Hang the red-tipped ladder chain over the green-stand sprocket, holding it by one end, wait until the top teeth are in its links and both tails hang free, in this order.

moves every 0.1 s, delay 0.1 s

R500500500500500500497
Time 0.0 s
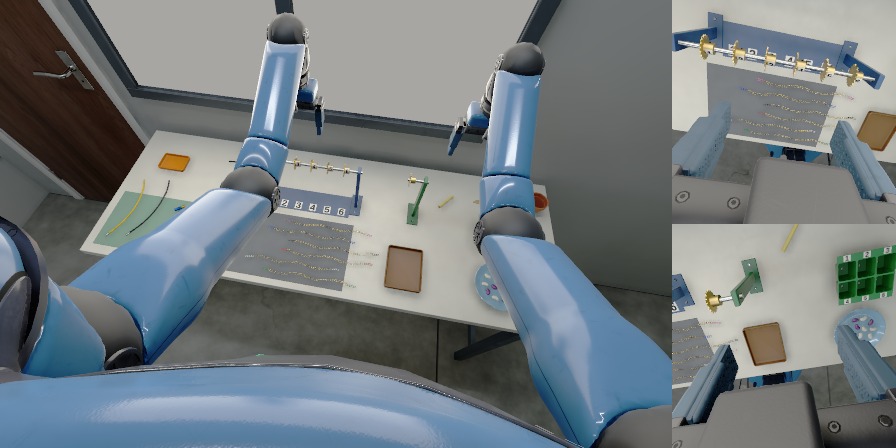C560 R584650381500600500598500481094e570615306 L478648401500600500598500481094e464614326

R498502498500498500500
R494506496500496500489
R488515492500491500500 L500499499
R481524487500485500489
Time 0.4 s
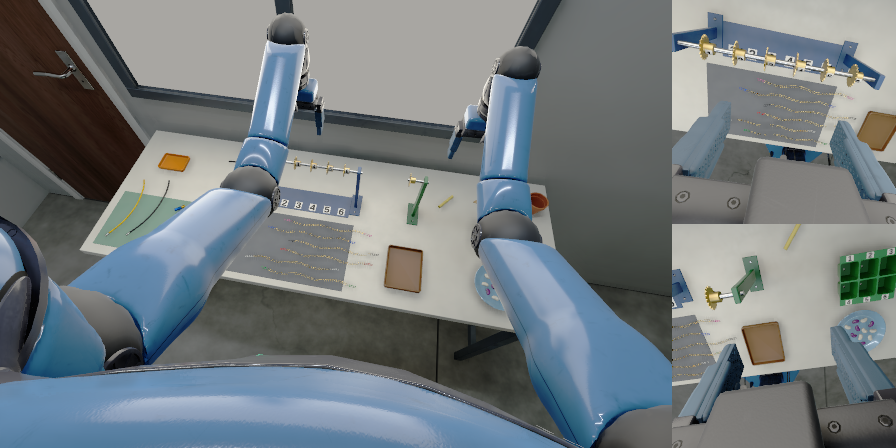C560 R583652380500600500599500486083e569616305 L478648401500600500598500481094e464614326

R475532482500480500500
R471538479500477500489
R470540478500475500500
R469540478500475500488
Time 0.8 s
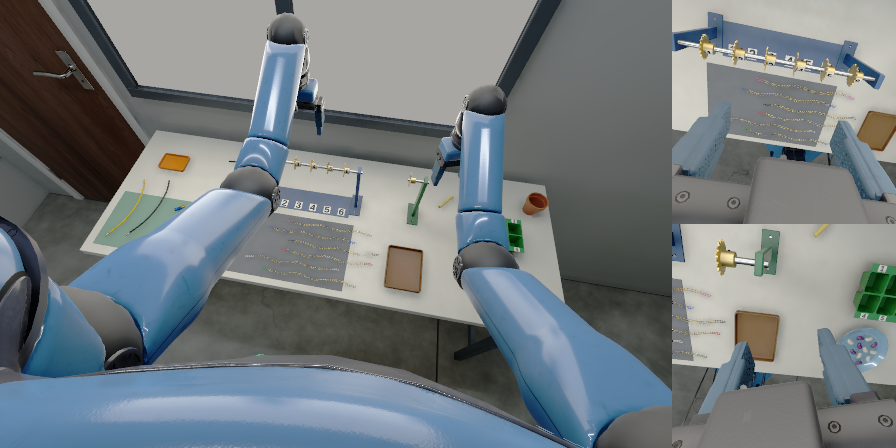C560 R571667372500600500598500518061e564627296 L478648401500600500598500481094e464614326

R469540478500475500500
R469541479500475500489
R469541479500475500500
R469540478500475501493
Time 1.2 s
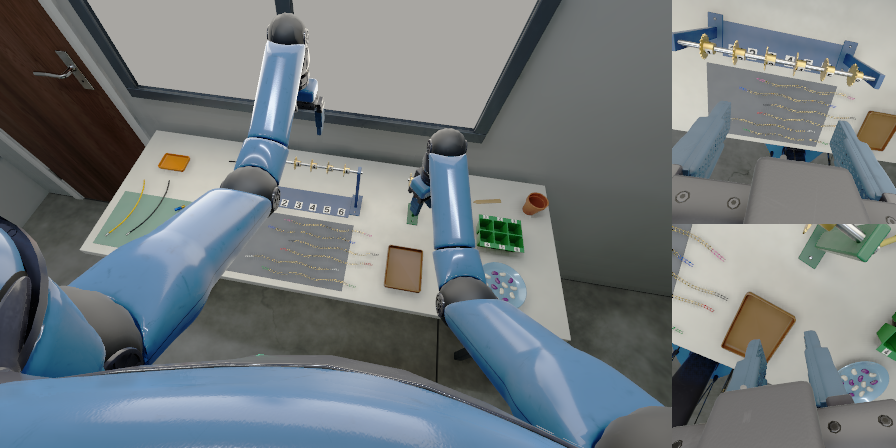C560 R557686362501600500584500554037e557637284 L478648401500600500598500481094e464614326

R469540478500475501500
R469540478500475500500
R469541478500475500500
R469540479500476500500
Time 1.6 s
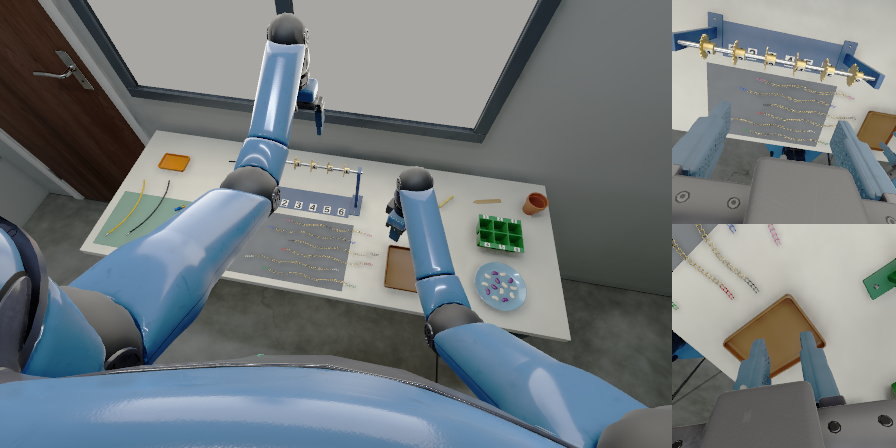C560 R543704353500600500557500582030e552643274 L478648401500600500598500481094e464614326

R471537480500477500500
R474533482501479501500
R480525486501484501500
R488516491500490500500
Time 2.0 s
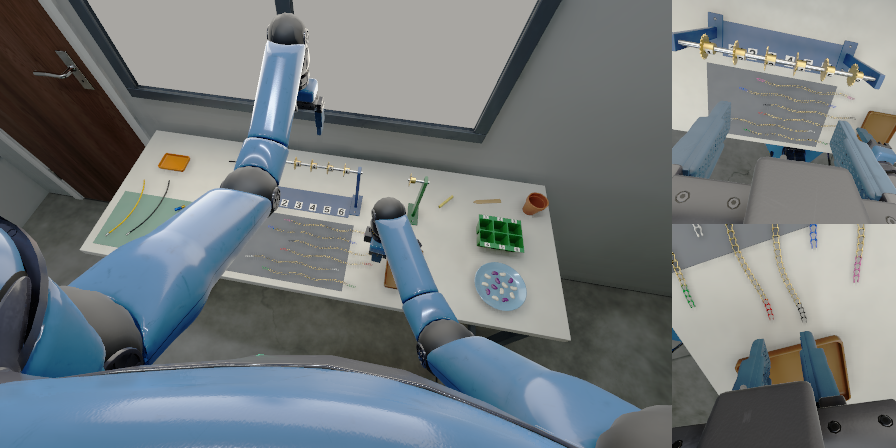C560 R531720344500600500526500597030e549646268 L478648401500600500598500481094e464614326

R494507496500495500500
R498502499
hold
hold
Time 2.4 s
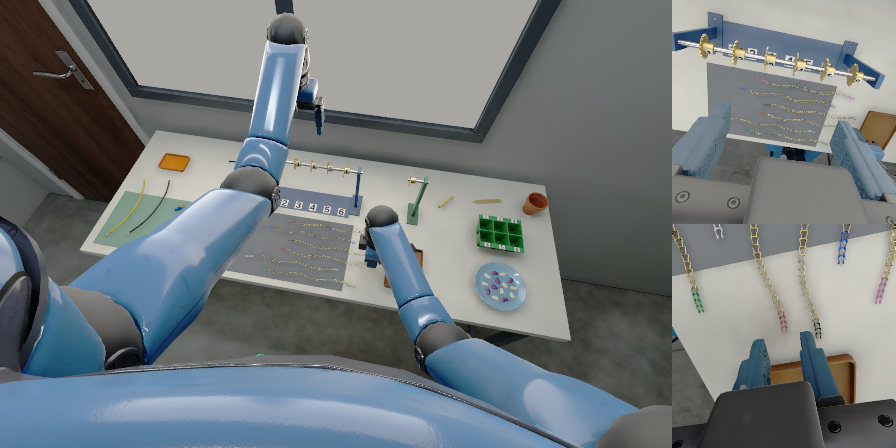C560 R529723343500600500519500598030e547646267 L478648401500600500598500481094e464614326

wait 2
R500506500
R500512500
R500515500500501500500
R501516500
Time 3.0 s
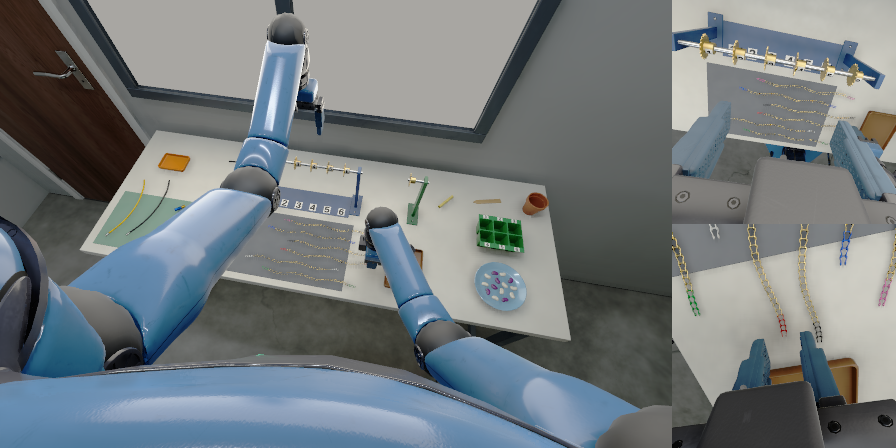C560 R529726343500600500519500598030e547646268 L478648401500600500598500481094e464614327

R501514499
R500510499
R499507500
R500505500
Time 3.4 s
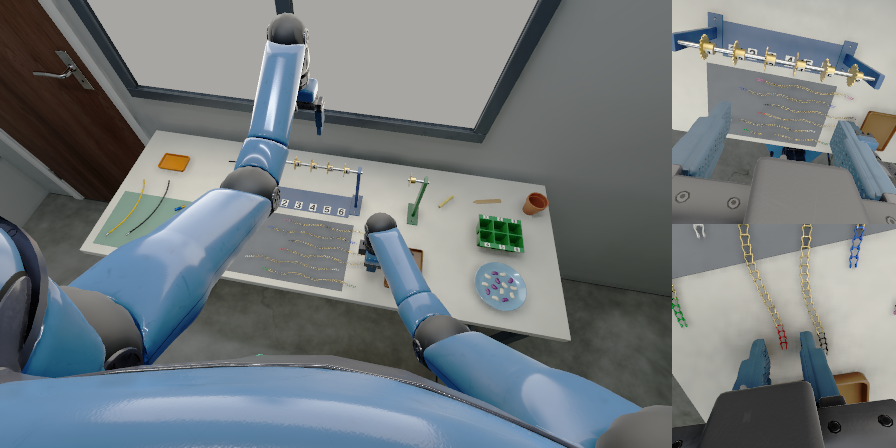C560 R529732343500600500520500598030e547645270 L478648401500600500598500481094e464614326

hold
R500503499
hold
R500503499500500500470
hold
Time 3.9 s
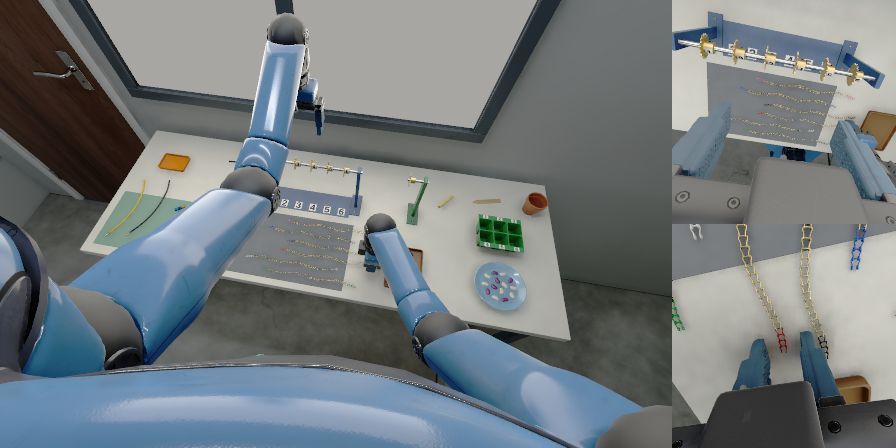C560 R529733343500600500520500598030e547644271 L478648401500600500598500481094e464614327

hold
hold
hold
hold
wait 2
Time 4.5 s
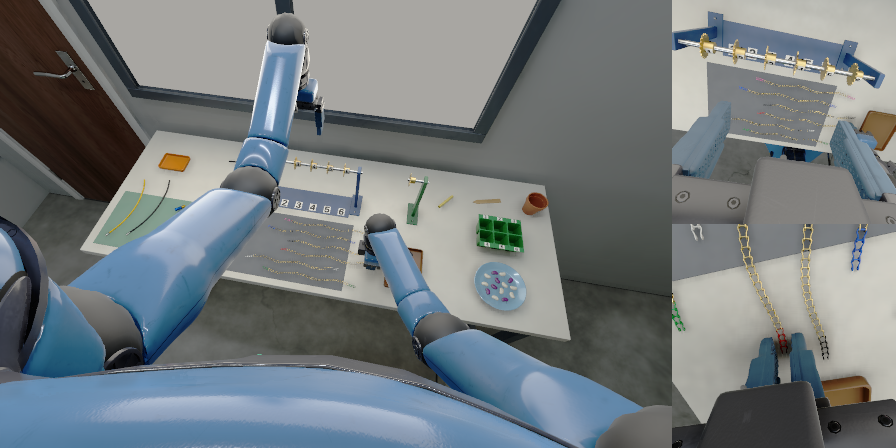C560 R529733343500600500520500598008e547645271 L478648401500600500598500481094e464614327

hold
hold
hold
hold
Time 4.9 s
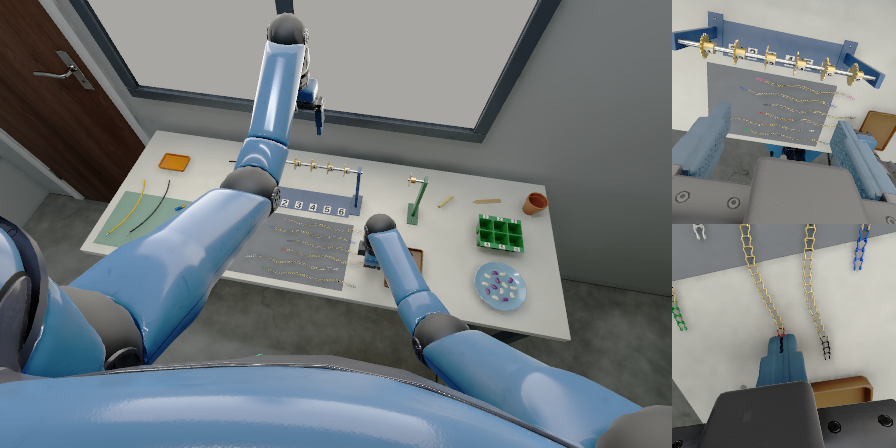C560 R529733343500600500520500598001e547645271 L478648401500600500598500481094e464614327

R501495501
R502487501501502500500
R501478500503505500500
R501471498505509499500
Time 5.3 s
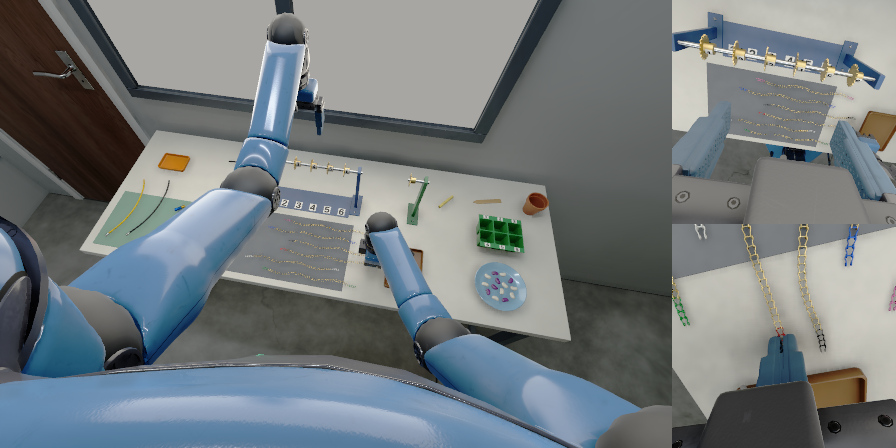C560 R529729343500600501523499597001e547645269 L478648401500600500598500481094e464614326

R501464497507513499500
R501458497510517500500
R500452497512521501500
R500447497514523501500
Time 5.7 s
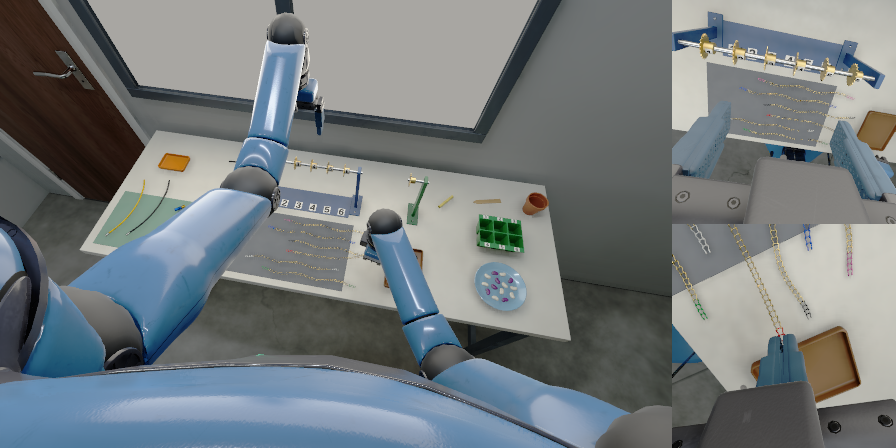C560 R529712342502599514543486589001e549650259 L478648401500600500598500481094e464614327

R500445498516523502500 L500500501
R501446498516523504500
R501447498516522506500
R501449498517522507500
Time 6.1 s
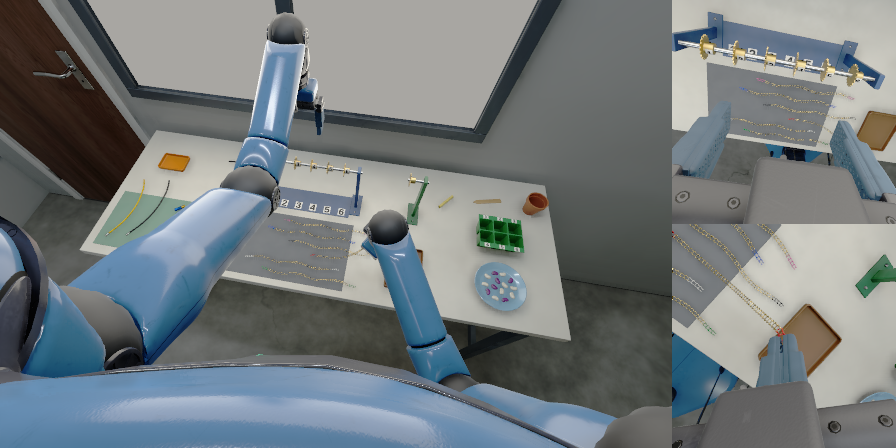C560 R530688341506593536572471563001e551652247 L478648401500600500598500481094e464614326

R500456498517522508500
R500463500515521509500
R503470503514520510500
R506476506512519511500
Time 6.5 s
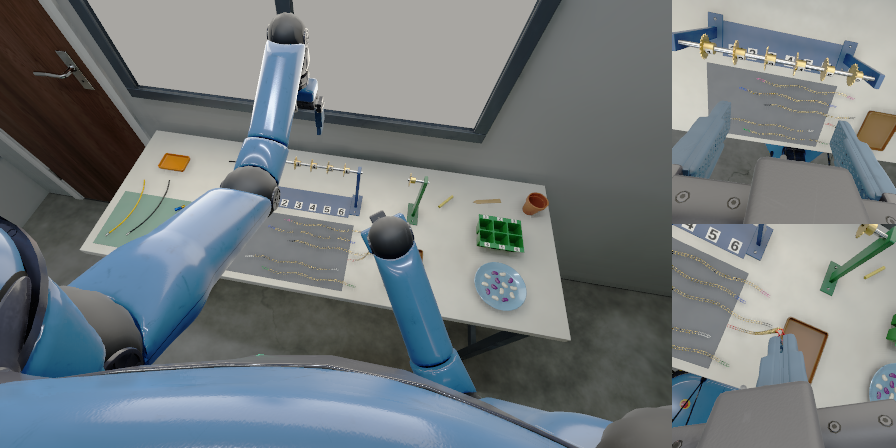C560 R530670341510583555591470529001e553653241 L478648401500600500598500481094e464614327

R509478514510518512500
R513477523509518513500
R516480533507517513500
R517483542506515511500
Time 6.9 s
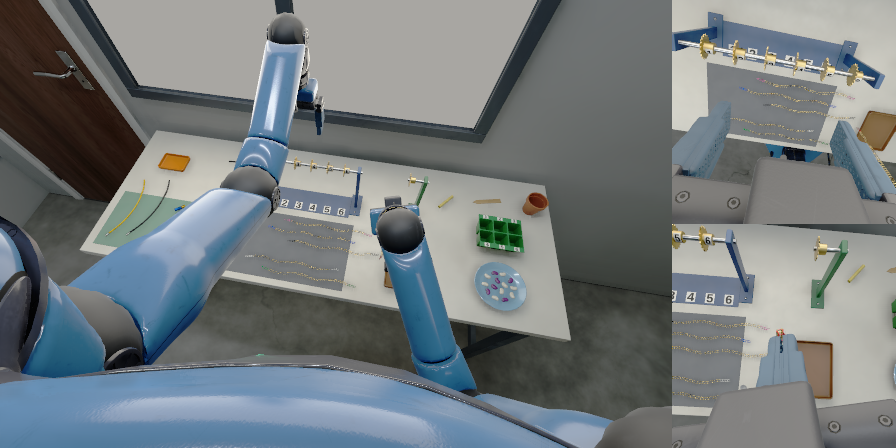C560 R535660348511576564599487498001e552653243 L478648401500600500598500481094e464614327

R516485550505511508500
R515487555504507506500
R516488556504504504500
R517490554503502501500
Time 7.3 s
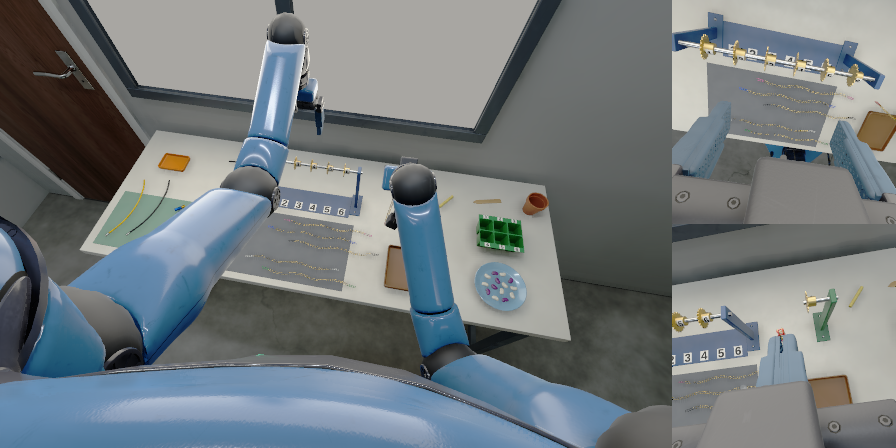C560 R542654371512573567598499483001e550649260 L478648401500600500598500481094e464614326

R518493548502500500500
R518494541502499500500
R518496531
R516498521
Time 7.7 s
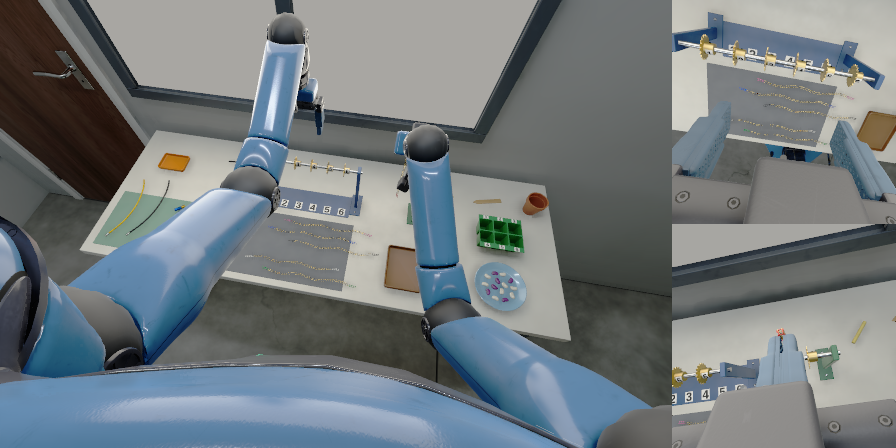C560 R550651392513571569598501482001e551642277 L478648401500600500598500481094e464614326

R512498513
R507498507
R505499503
R504500500
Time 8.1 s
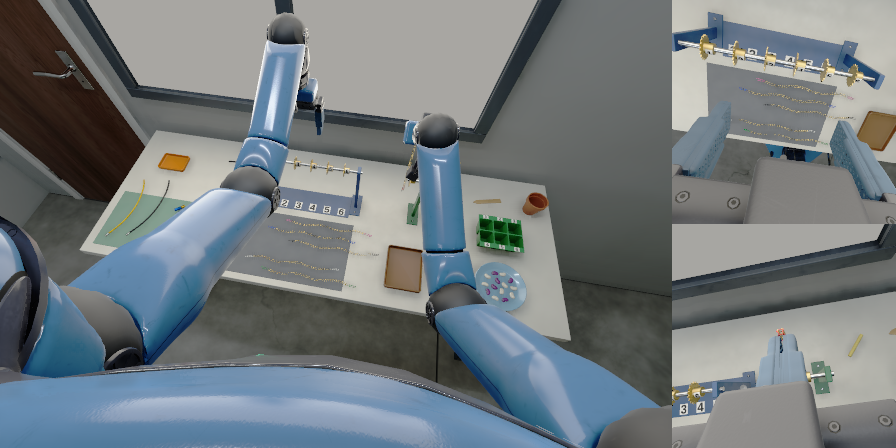C560 R555650397512571569598500482001e553639282 L478648401500600500598500481094e464614326

R503500498
R502500498
hold
R501499499
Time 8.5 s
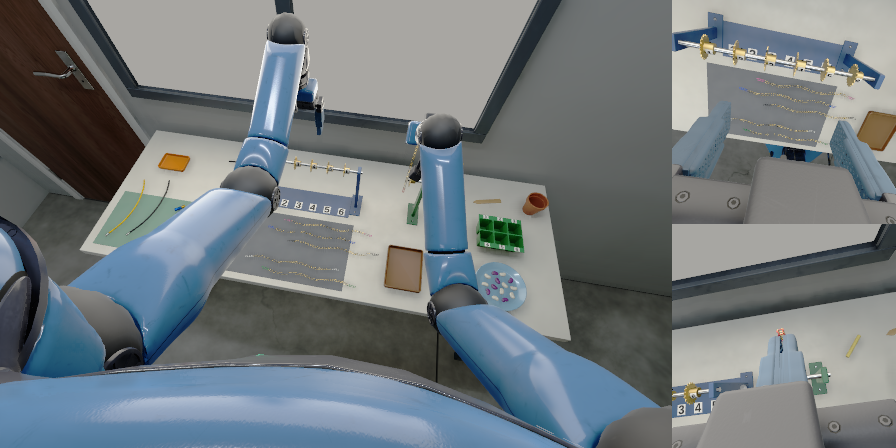C560 R557650397512571569598500482001e553639282 L478648401500600500598500481094e464614327

hold
hold
hold
hold
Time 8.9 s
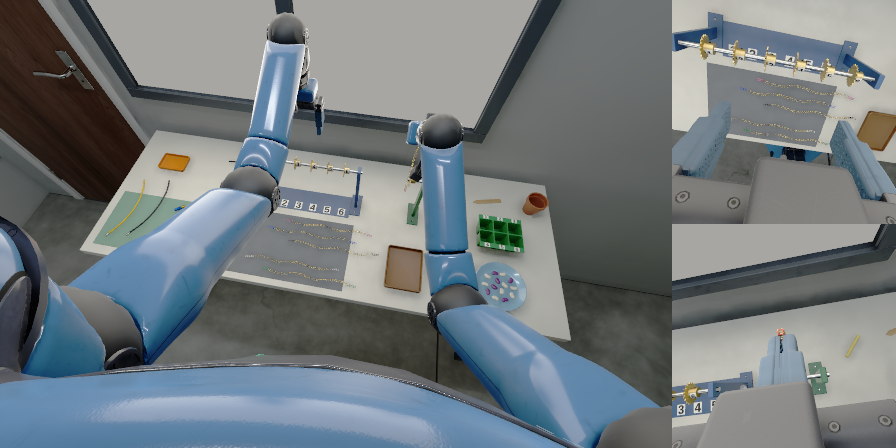C560 R557650397512571569598500482001e553639282 L478648401500600500598500481094e464614327

hold
hold
hold
hold
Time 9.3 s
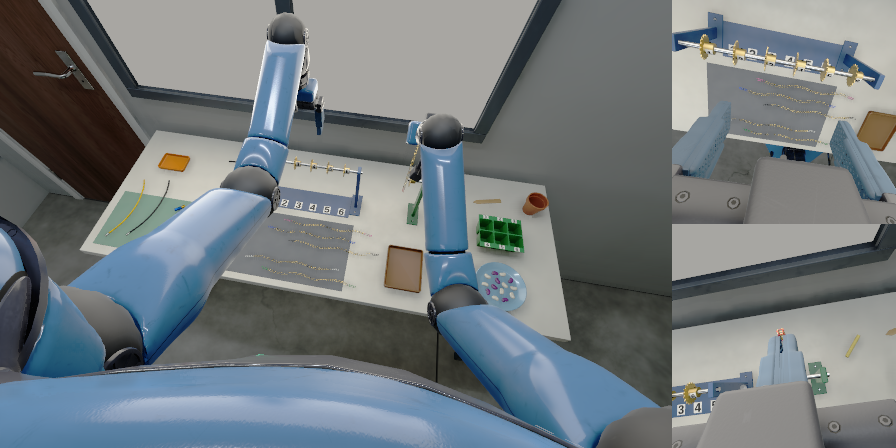C560 R557650397512571569598500482001e553639282 L478648401500600500598500481094e464614327

hold
hold
hold
hold
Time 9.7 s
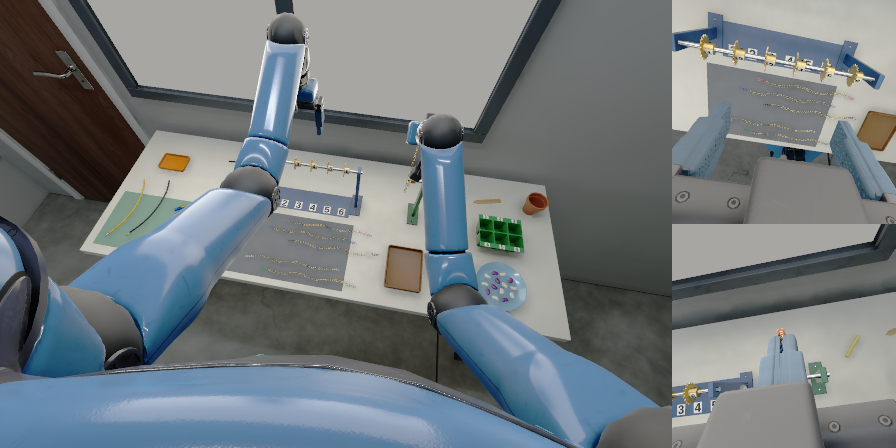C560 R557650397512571569598500482001e553639282 L478648401500600500598500481094e464614327

hold
hold
hold
hold
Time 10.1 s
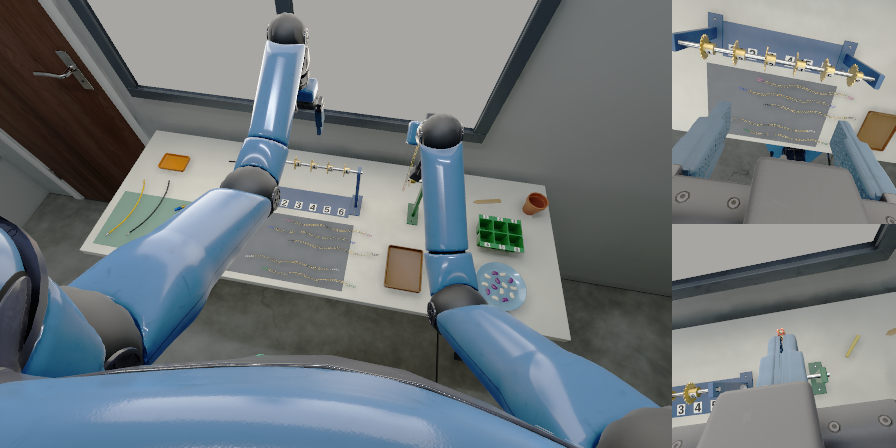C560 R557650397512571569598500482001e553639282 L478648401500600500598500481094e464614327

hold
hold
hold
hold
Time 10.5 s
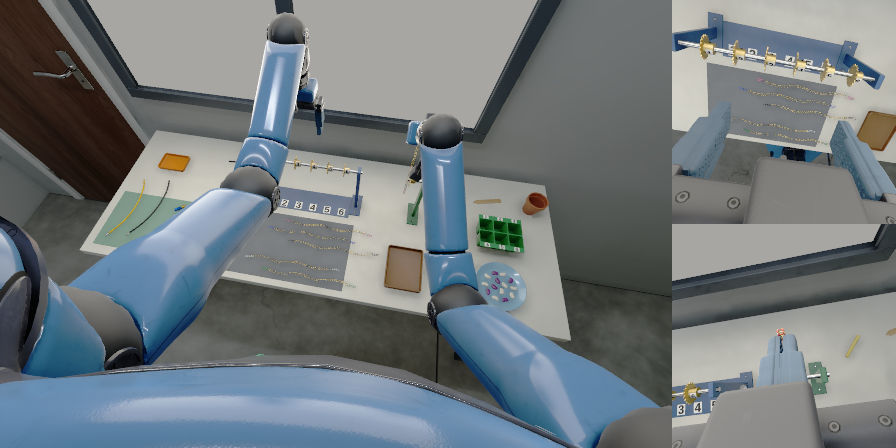C560 R557650397512571569598500482001e553639282 L478648401500600500598500481094e464614327

hold
hold
hold
hold
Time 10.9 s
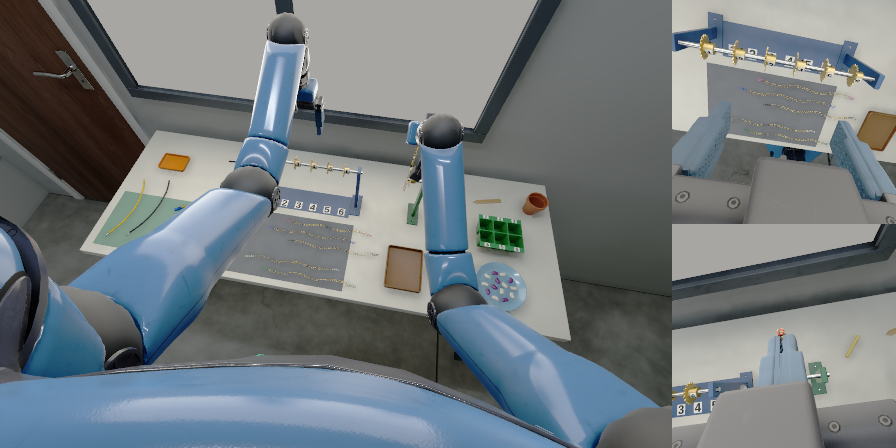C560 R557650397512571569598500482001e553639282 L478648401500600500598500481094e464614327

hold
hold
hold
hold
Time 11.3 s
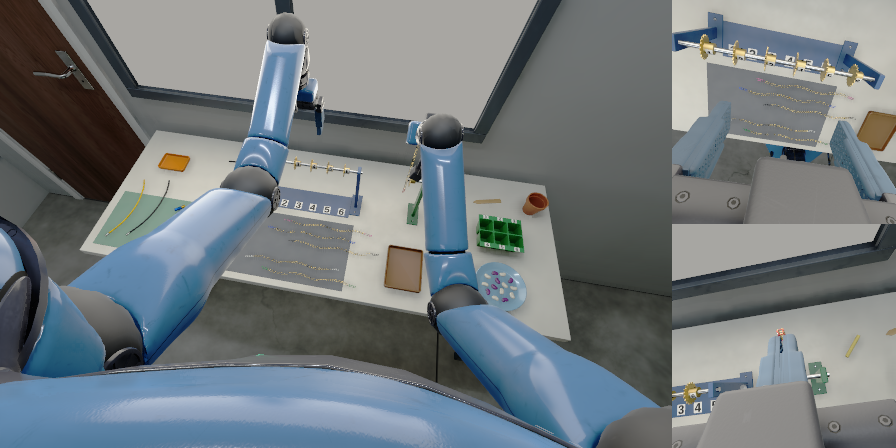C560 R557650397512571569598500482001e553639282 L478648401500600500598500481094e464614327

hold
hold
hold
hold
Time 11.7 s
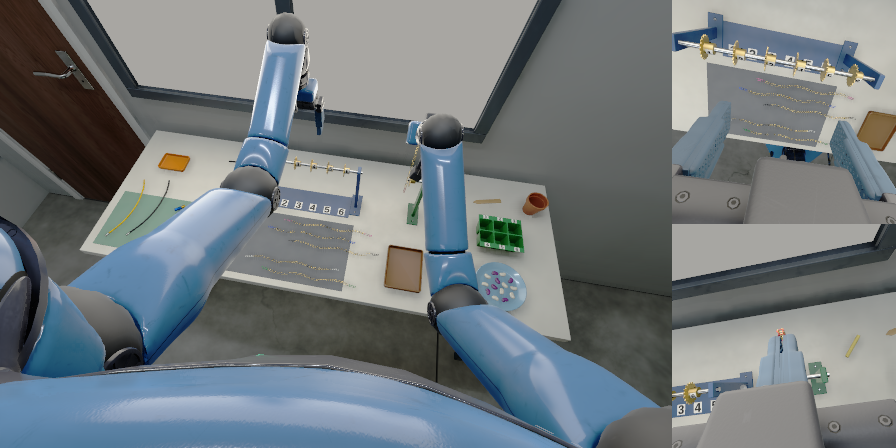C560 R557650397512571569598500482001e553639282 L478648401500600500598500481094e464614327

hold
hold
hold
hold
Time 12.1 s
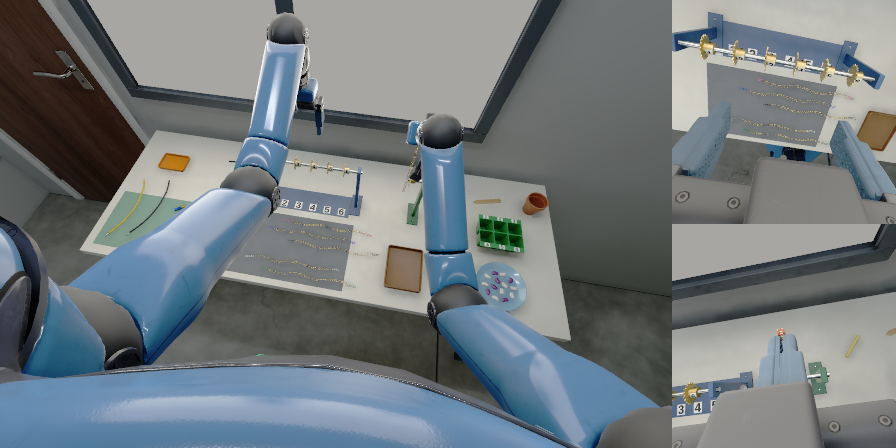C560 R557650397512571569598500482001e553639282 L478648401500600500598500481094e464614327

hold
hold
hold
hold
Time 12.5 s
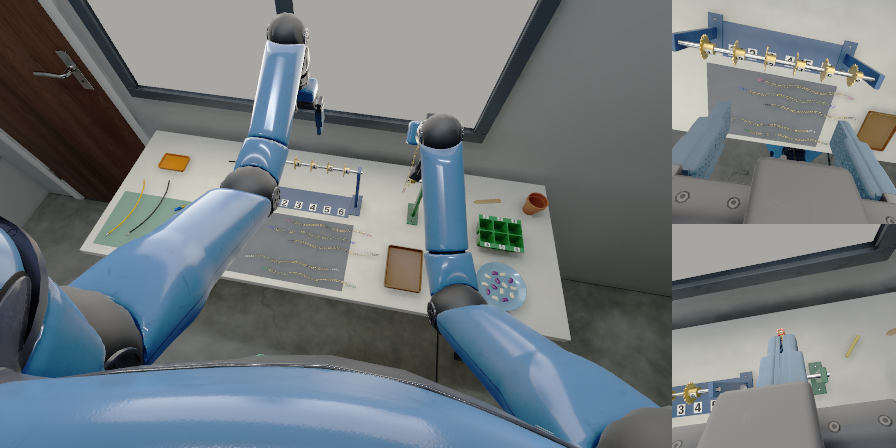C560 R557650397512571569598500482001e553639282 L478648401500600500598500481094e464614327

hold
R501500500
hold
hold
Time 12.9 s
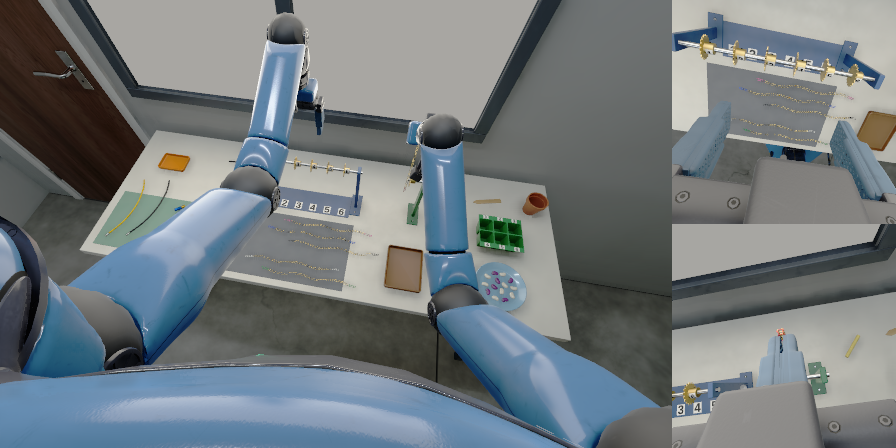C560 R557650397512571569598500482001e553639282 L478648401500600500598500481094e464614327

hold
hold
R500499499
R500499497
R499500495
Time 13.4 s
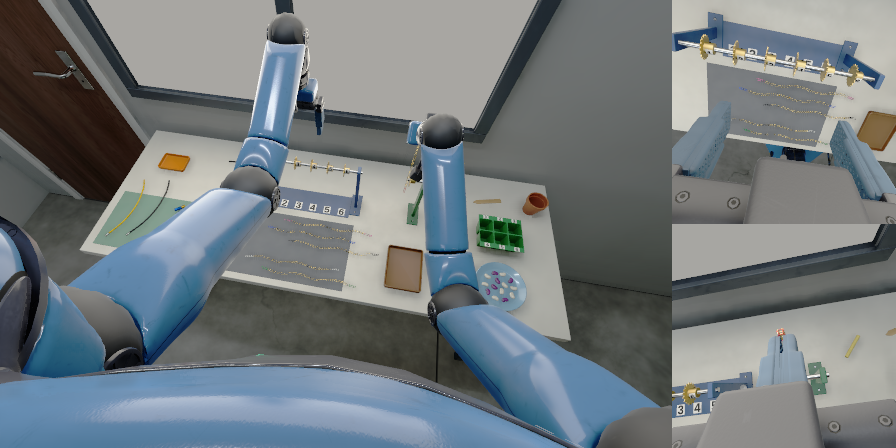C560 R557650397512571569598500482001e553639282 L478648401500600500598500481094e464614327

R498500493
R498500489
R497500485
R496502481
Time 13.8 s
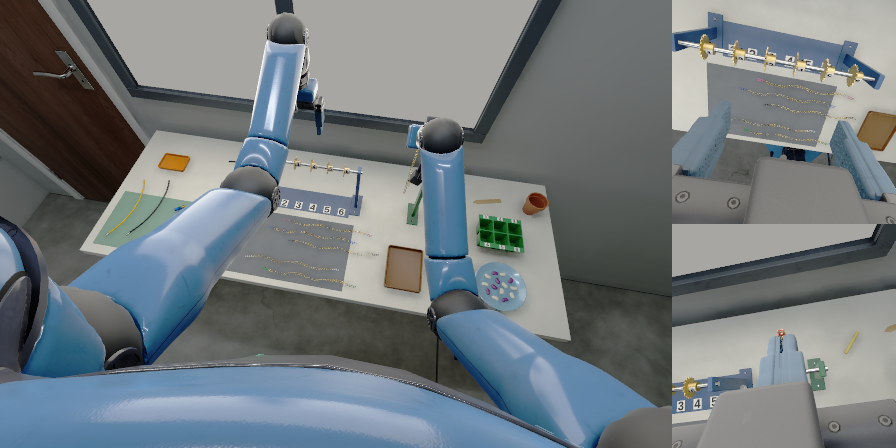C560 R556650393512571569598500482001e553641279 L478648401500600500598500481094e464614326

R496503478
R496507475
R495510472
R495515470
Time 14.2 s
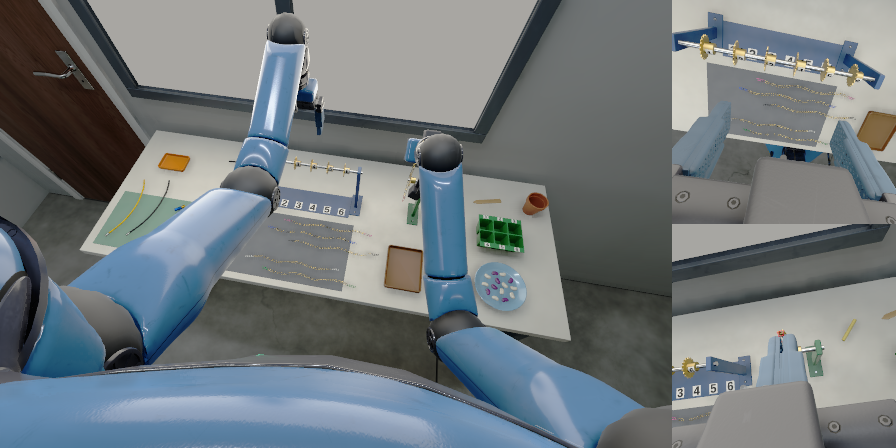C560 R555652384512571570598500482001e553645271 L478648401500600500598500481094e464614326

R495521469
R495529471
R495536474
R496542478
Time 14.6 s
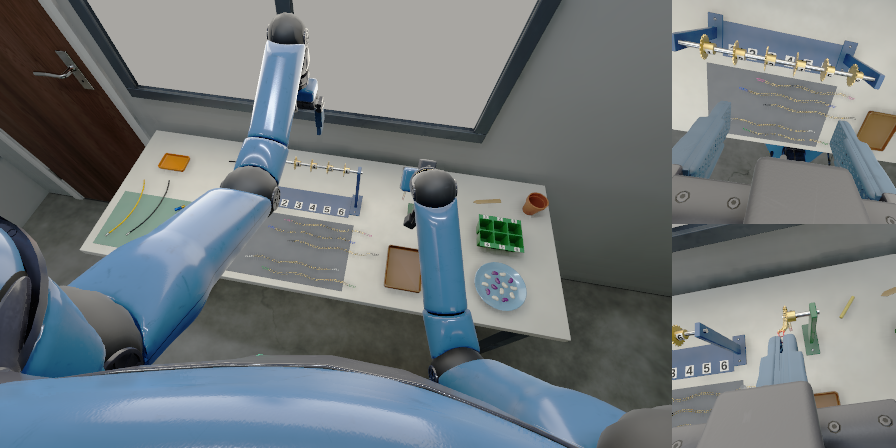C560 R552662371512571569598500482001e553650256 L478648401500600500598500481094e464614327

R497547484
R498550492
R500551500
R502550508
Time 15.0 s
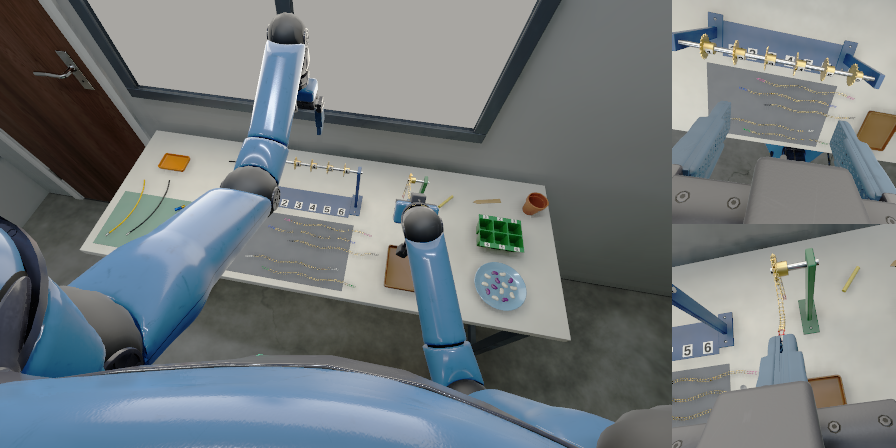C560 R551682364513571569598500482001e554653245 L478648401500600500598500481094e464614327

R503549515
R504543521
R505536526
R505529528
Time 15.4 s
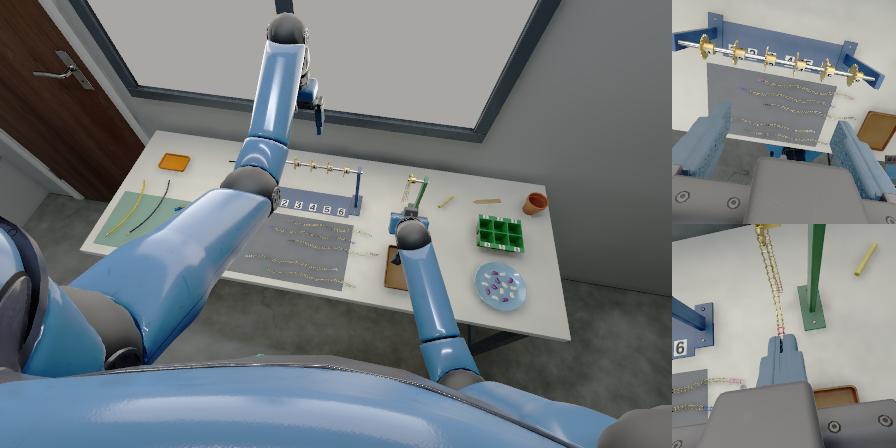C560 R552704370513571569598500482001e554652250 L478648401500600500598500481094e464614327

R505522526
R504516522
R503510517
R502505509
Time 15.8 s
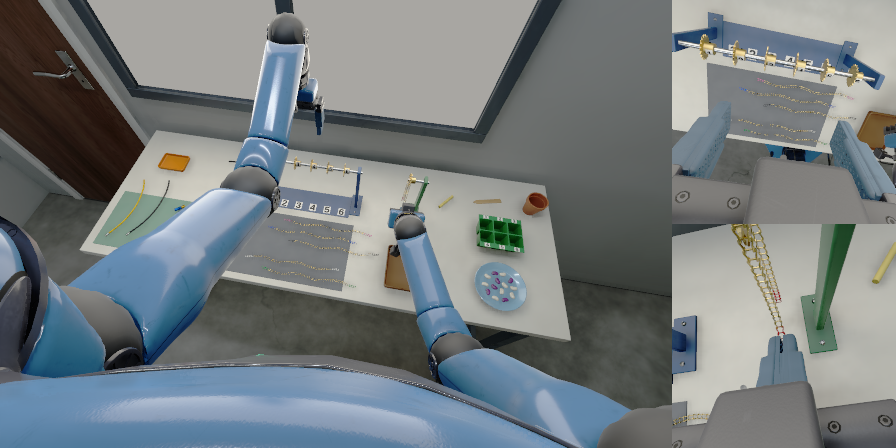C560 R554715381512571569598500482001e553648264 L478648401500600500598500481094e464614326

R501502503
R500500501
hold
hold
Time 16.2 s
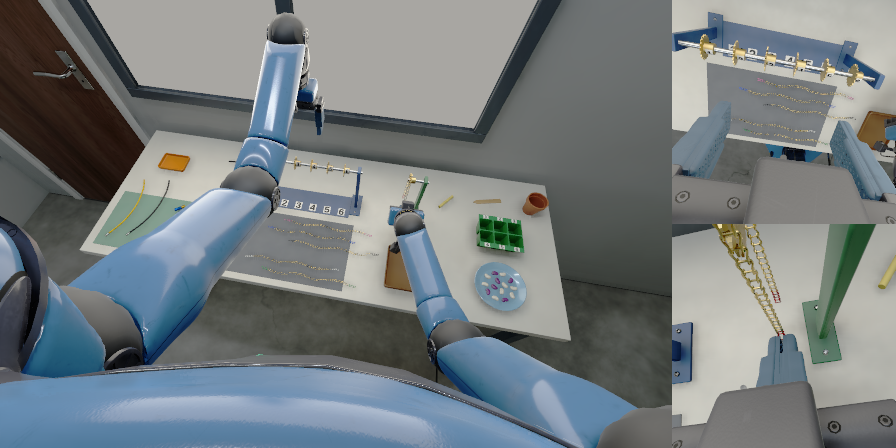C560 R555717383512571569598500482001e553646268 L478648401500600500598500481094e464614327

hold
hold
hold
hold
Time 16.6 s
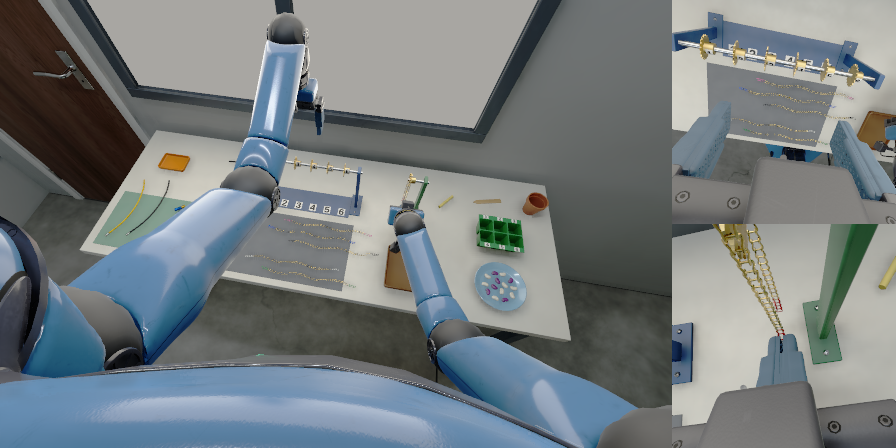C560 R555717383512571569598500482001e553646268 L478648401500600500598500481094e464614326

hold
hold
hold
hold
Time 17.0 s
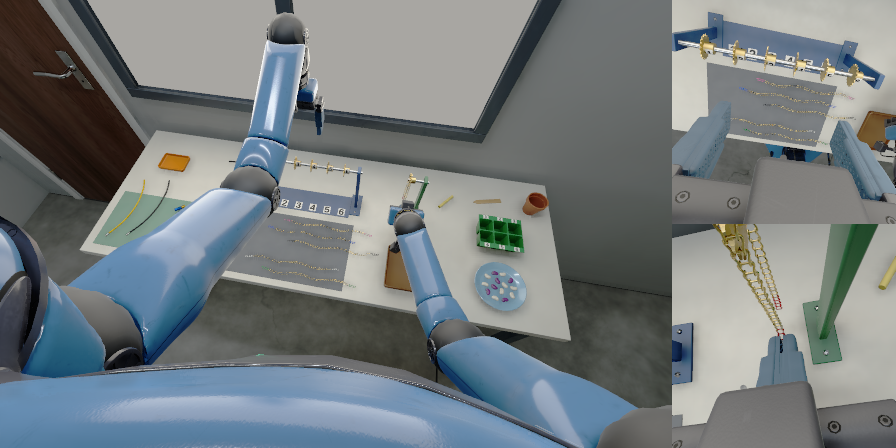C560 R555717384512571569598500482001e553646268 L478648401500600500598500481094e464614327

R500500500500500500529
hold
hold
hold
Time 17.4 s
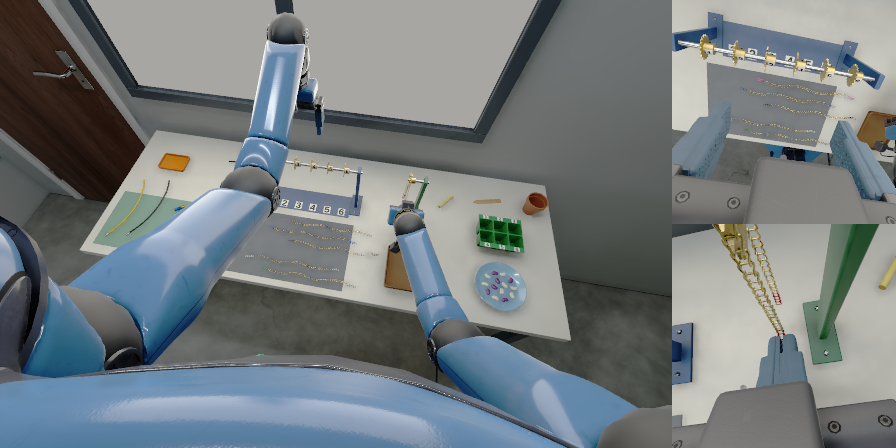C560 R555717384512571569598500482001e553646268 L478648401500600500598500481094e464614327

hold
hold
hold
R499497496
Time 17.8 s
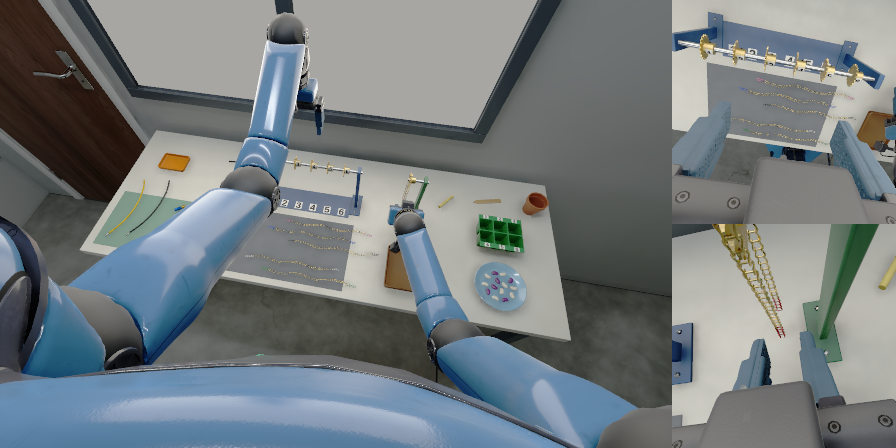C560 R555717384512571569598500482030e553646268 L478648401500600500598500481094e464614327

R499493491
R497487484
R495480476
R494474468
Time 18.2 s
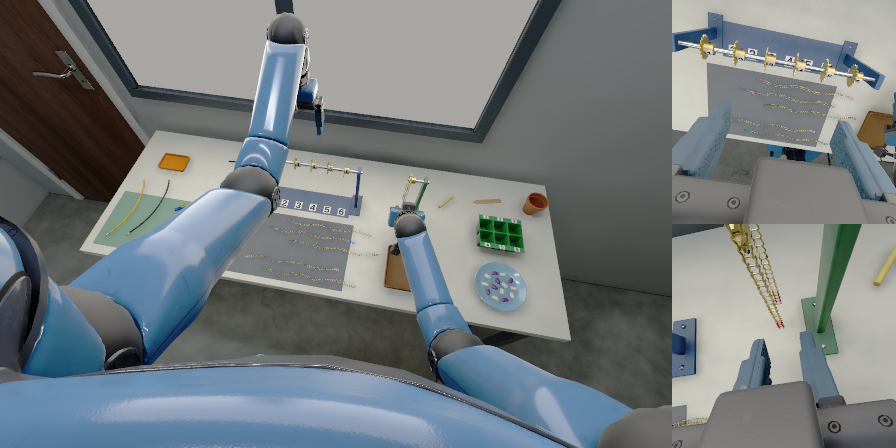C560 R554713380512571569598500482030e553648263 L478648401500600500598500481094e464614326

R494469463
R494469463
R494472466
R495478474
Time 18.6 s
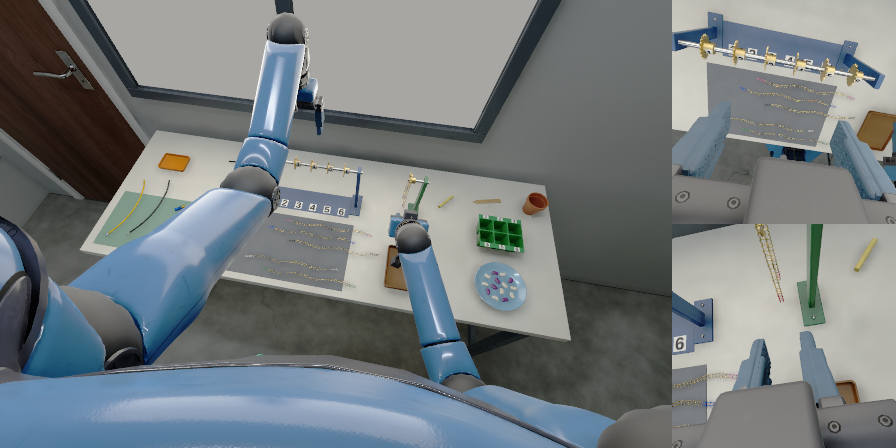C560 R551701365512571569598500482030e554653245 L478648401500600500598500481094e464614327

R497486483
R498493492
R500497498
hold
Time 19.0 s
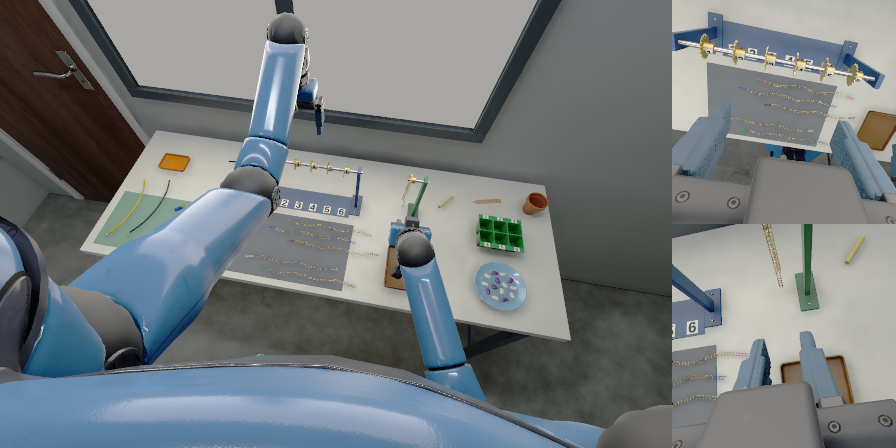C560 R549694356512571569598500482030e555653237 L478648401500600500598500481094e464614327

R500500500
hold
hold
hold
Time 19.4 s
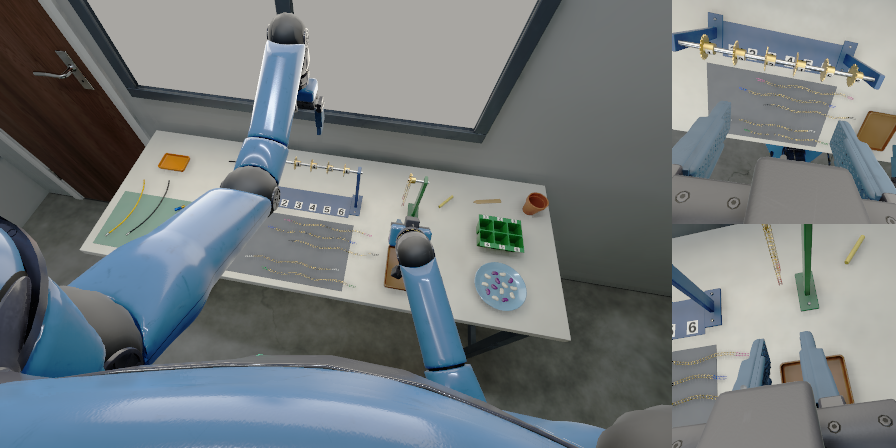C560 R549694356512571569598500482030e555653236 L478648401500600500598500481094e464614326

hold
hold
hold
hold
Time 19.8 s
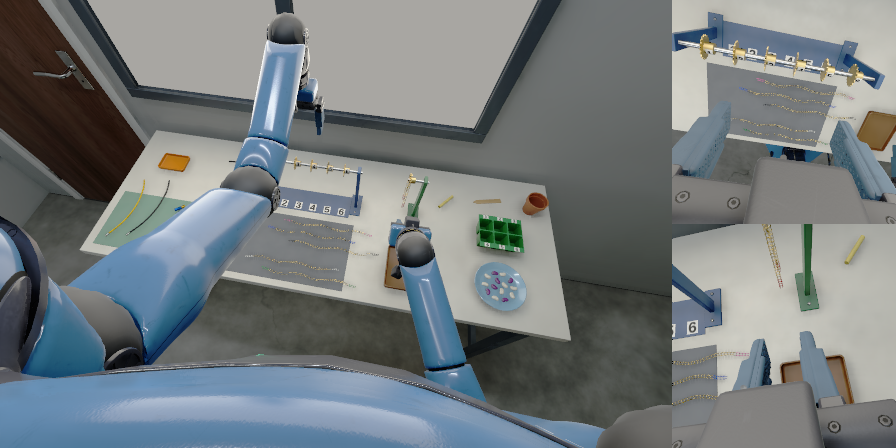C560 R549694356512571569598500482030e555653237 L478648401500600500598500481094e464614327

hold
hold
hold
hold
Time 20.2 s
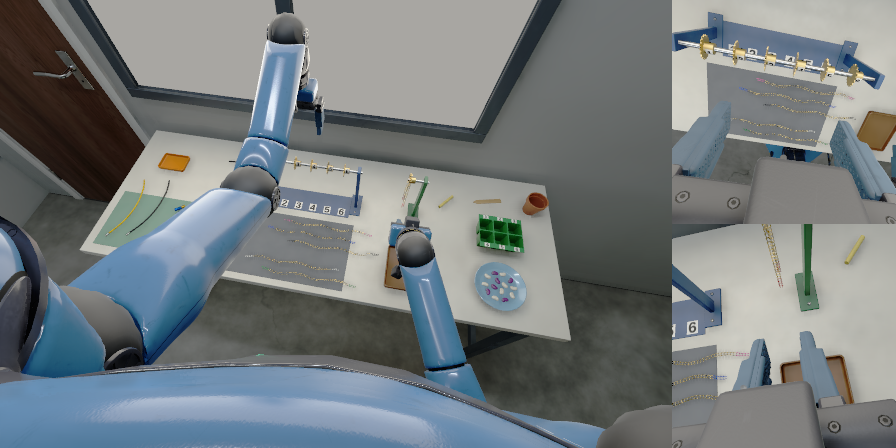C560 R549694356512571569598500482030e555653237 L478648401500600500598500481094e464614327

hold
hold
hold
hold
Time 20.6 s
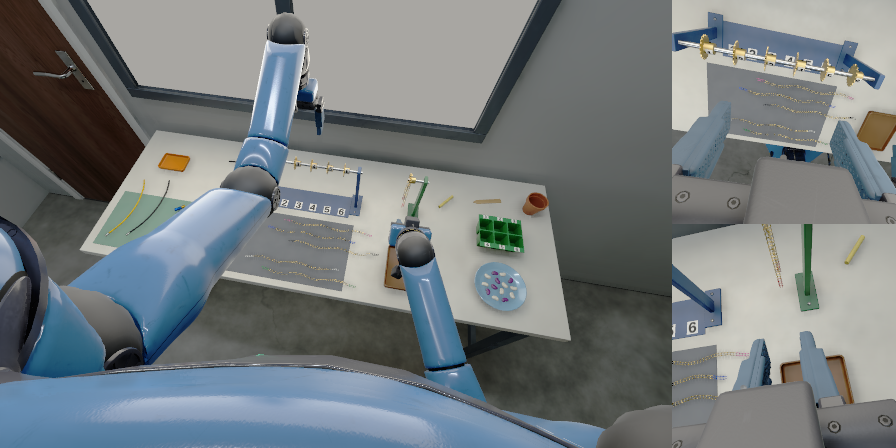C560 R549694356512571569598500482030e555653237 L478648401500600500598500481094e464614327

hold
hold
hold
hold
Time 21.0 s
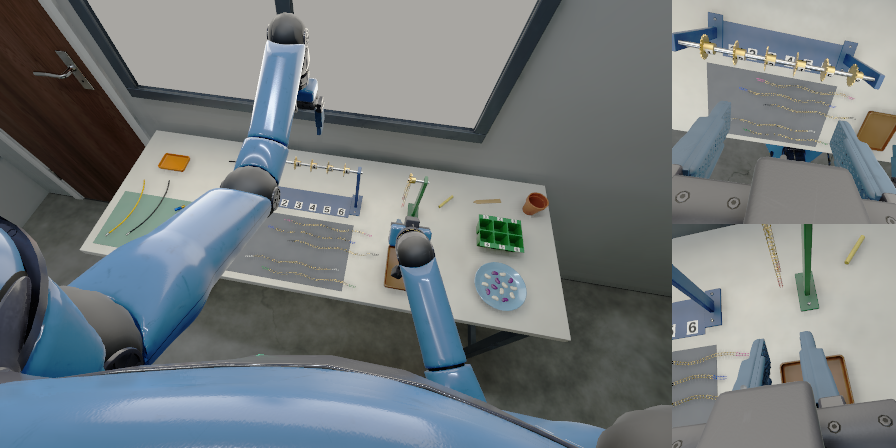C560 R549694356512571569598500482030e555653237 L478648401500600500598500481094e464614327

hold
hold
hold
hold
